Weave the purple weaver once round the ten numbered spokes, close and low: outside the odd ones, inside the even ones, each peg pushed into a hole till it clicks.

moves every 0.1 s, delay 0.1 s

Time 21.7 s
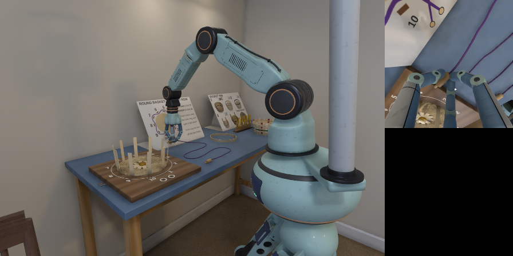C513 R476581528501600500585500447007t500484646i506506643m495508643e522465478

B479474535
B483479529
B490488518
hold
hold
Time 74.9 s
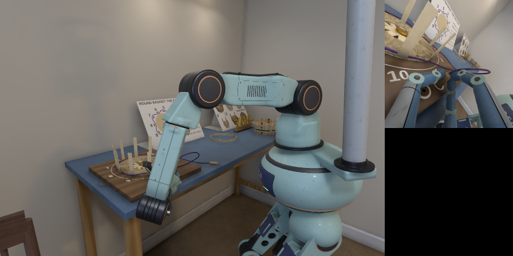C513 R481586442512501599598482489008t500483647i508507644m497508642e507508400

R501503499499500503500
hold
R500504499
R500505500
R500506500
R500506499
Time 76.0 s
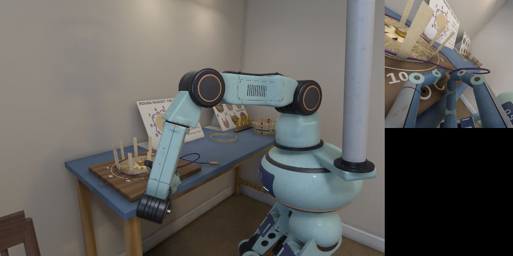C513 R482586442511502599598486489007t500483647i508507644m497508642e507507400

hold
R500500500
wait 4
Rt500526484i477485481m518486484
R500501499t500514492i490492492m506493494
Rt500499498i506501501m490502503
Rt500494500i512505503m485505505
Rt500494500i513505503m483506505
Rt500495501i512505503m486502504
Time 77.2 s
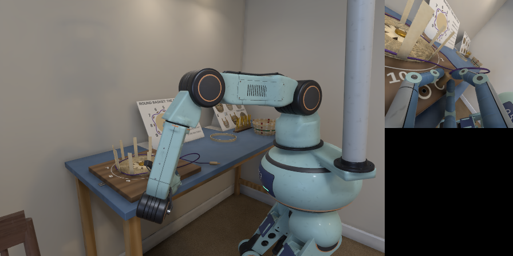C513 R482586442512502599598485489024t500478646i516510646m486512646e507507400

Rt500498500i509503502m492500502
Rm493498501
Rt500501500m493498501
Rm492497501
hold
R500501500500500500500i501500500m491496501
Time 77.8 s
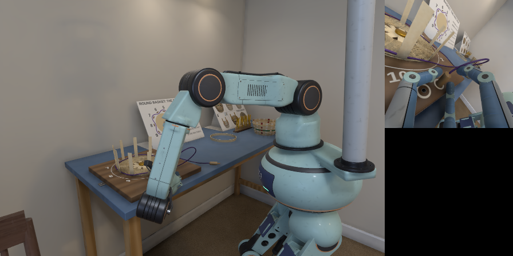C513 R482586442512502599598485489031t500477647i523513647m482513646e507507400

Ri500499500m491496502
R500500501i499499500m491496502
R499500499m490496502
R499499496i499499500
R498497492500498499500i499499500
R498494488499495497500m493496501
R498490486499489493500i499499500
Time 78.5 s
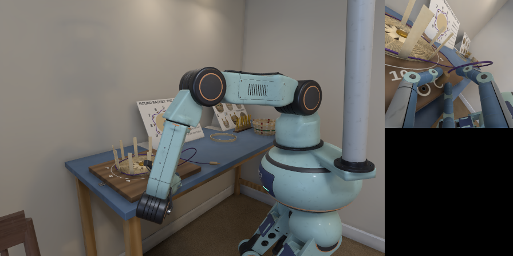C513 R481585440510502599598484490032t500477647i521512647m477511647e508506398

R499485486498482487500m503501500
R500481489498476482500i499500500m506503499
R500479492497471479500m507503499
R500479494496470477500
R500478494496469476500
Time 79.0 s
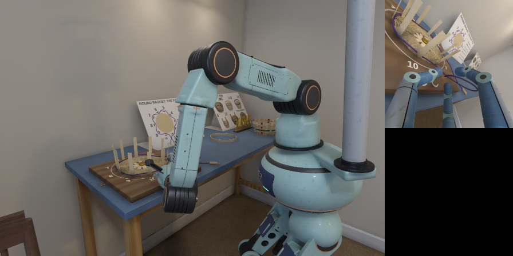C513 R480577434475508596587459527031t500477647i520511647m478511647e516489392

R499476494495469477500
R499474493494469477500
R498474495495469477500
R496476497496468478500
R492481499497467479500
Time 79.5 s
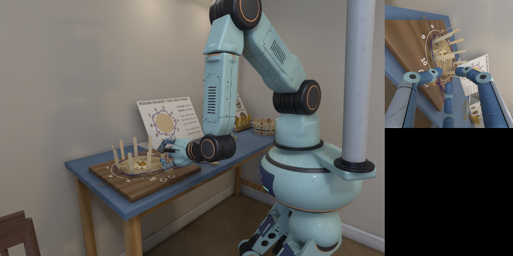C513 R477563429432540562526434571030t500477647i520511647m480512647e534451408

R488485503499466479500
R487488508504466480500
R488491513508466482500
R494493515511467483500
R502494516515467483500
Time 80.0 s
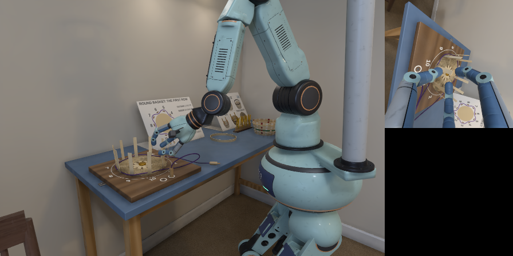C513 R472557431426563523462433563030t500477647i520511647m480512647e546436428

R508495515517468484500
R509496513518469485500
R507496512519469486500
R503496511519469487500
R500497511518468487500
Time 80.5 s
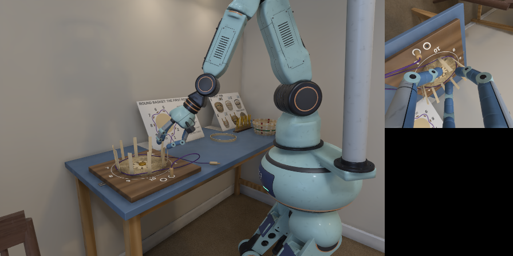C513 R476555439441581505419442496030t500477647i520511647m480512647e558430438

R498497510516466488500
R499499510514466488500
R501502509512468489500
R502504507510468489500
R503507505508466488500
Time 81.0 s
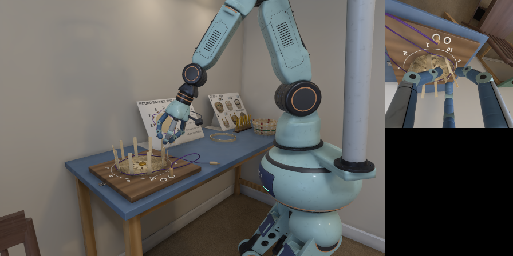C513 R477555443460592498432468434030t500477647i520511647m480512647e556430441

R505509503507464488500
R506511502508464487500
R507512503508465486500
R506513503508469487500
R504514503507473489500
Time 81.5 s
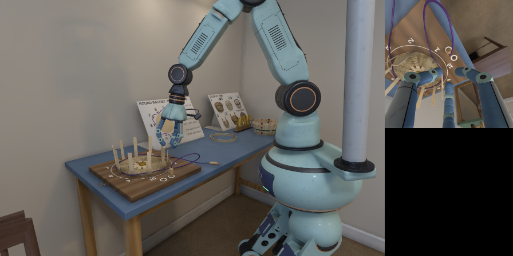C513 R480561445487599494483492402030t500477647i520511647m480512647e546435442

R503515502505481492500
R502515502504489495500
R501512501502495498500
R500508500
R500504500500500500500
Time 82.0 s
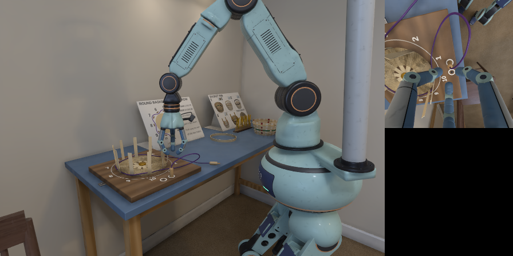C513 R482568446499600500509500400030t500477647i520511647m480512647e539439442

hold
hold
R499501499500508500500t500502499i498499499m503498499
R499502498500517500500t500506498i492495497m508495497
R498504497500527499500t500503499i496497498m504497498
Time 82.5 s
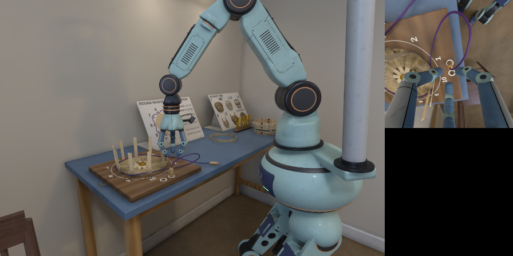C513 R482569446499600500504500400029t500478647i519511647m481511647e538440442

R497506496500533499500t500507498i491495496m509495496
R497510497501529500500t500498502i503502502m497502502
R498515498501521500500t500497501
R499519499500511500500
R499522499
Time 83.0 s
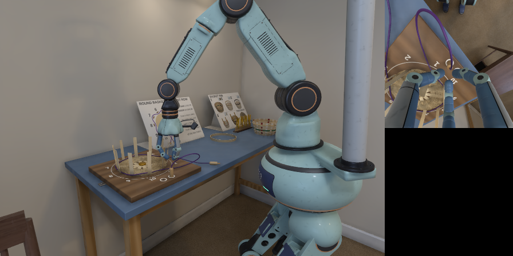C513 R481574444500600500454500411022t500480646i516509646m484509646e533444441

R500521500
R501519500
R501515500
R500510500
R500505500
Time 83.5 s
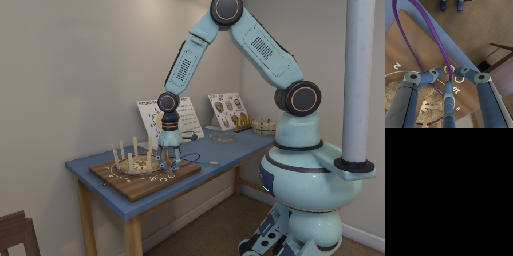C513 R481584444500600500453500411025t500479646i517510647m483510647e528449441

hold
R500500500
hold
Rt500504501i495497500m505497500
hold
Rt500505500m505497499
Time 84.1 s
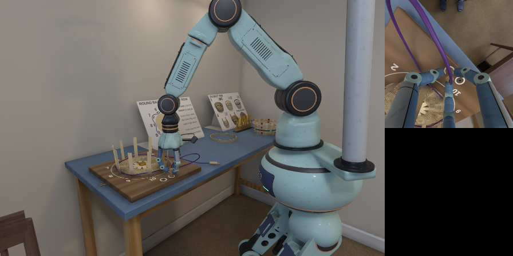C513 R480585444500600500454500411021t500481647i516509647m484509647e527449441

Rt500506500i495497500m505497500
Rt500506500i499500500m501499500
Rt500505500i499500499m501500499
Rt500502498i495497497m505497497
Rt500505497i489494495m511494495
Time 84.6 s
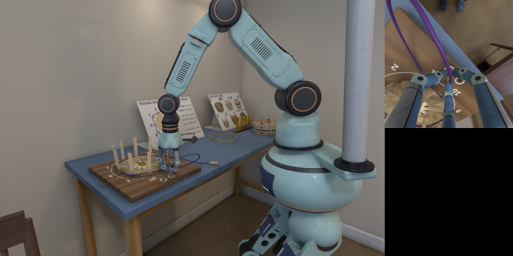C513 R481585444500600500454500411012t500487647i513507647m487508647e527449441

Rt500509495i484491492m516491492
Rt500511494i484491491m516491491
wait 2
R500501500500507500500t500510495
R500502500500516500500
R500501501500527500500
R500501501500536500500
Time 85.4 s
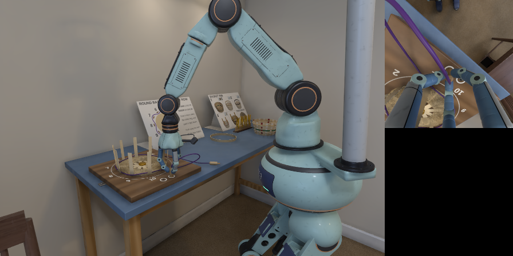C513 R480585444500600500434500425010t500488646i513505647m489508647e527450441

R501501500501540499500i483495491
R501501500501541499500
R500501500500541500500i482497491m513489492
R500501500500541500500
R500501500501541500500
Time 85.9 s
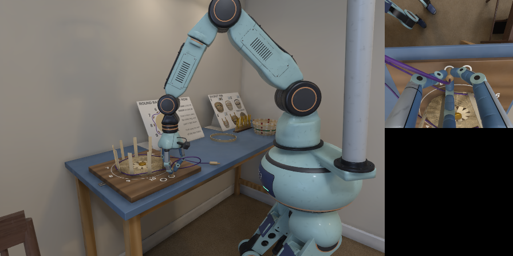C513 R481586444500600500401500484010t500488646i514504647m490508647e527450441

R500501500501541500500i481498491m512488492
R500501501500541500500
R500501501500542500500
R500501501500542500500
R500501501501540500500i483493491m514491491
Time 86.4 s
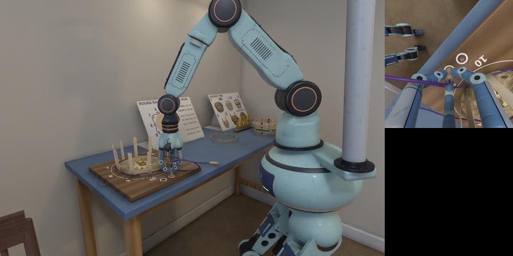C513 R481585444500600500418500558010t500488646i513505647m489507647e527450441

R500501501501534500500
R500501500500526500500
R500501501500515500500
hold
hold
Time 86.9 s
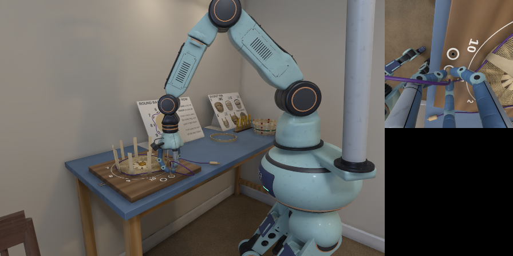C513 R481585444500600500454500589010t500488646i514503647m490508646e527450441

R500501501500507500500
R500501501500515500500
R500501501500526500500
R500501501501534500500
R500501501501532500500
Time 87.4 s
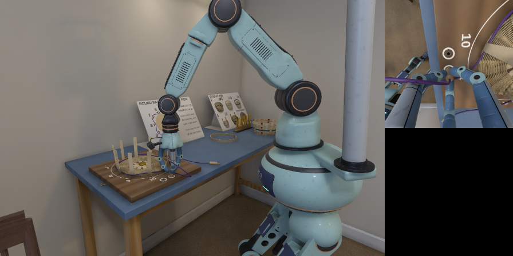C513 R481585444500600500482500598010t500487646i515502647m491508646e527449442

R500501501500526500500
R500501501500515500500
hold
hold
R500500500500500500500
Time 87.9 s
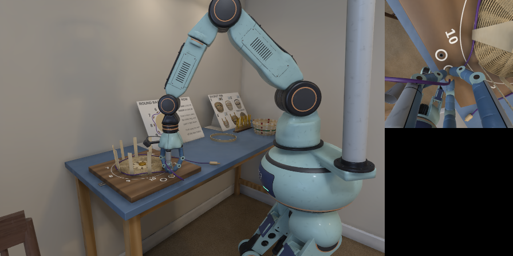C513 R481586444500600500514500599010t500487646i515501646m491509646e527449441

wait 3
Ri483494492m512489492
Rt500507496i487497494m508492494
R500501501t500498499i497502498m498497498
Rt500490500i506507500m490502500
Rt500489501i508509501m488504501
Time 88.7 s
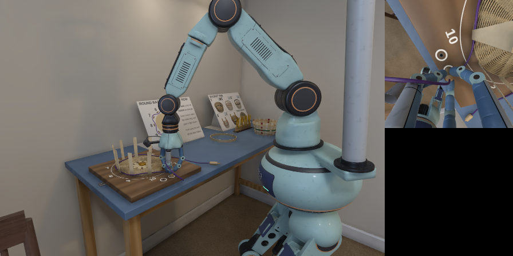C513 R481586444500600500514500599012t500486646i515501646m490508646e527450441

Rt500490501i508510501m489505501
Rt500496500i503506500m495503500
Ri500503500m499501500
Rt500501500
hold
hold
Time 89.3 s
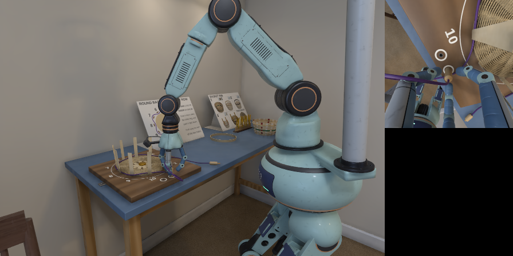C513 R481586444500600500514500599033t500476647i521512647m479512646e527450442

R500499500
hold
R500498500500495500500
R500497500500488500500
R500495500500479500500
R500492500500470500500
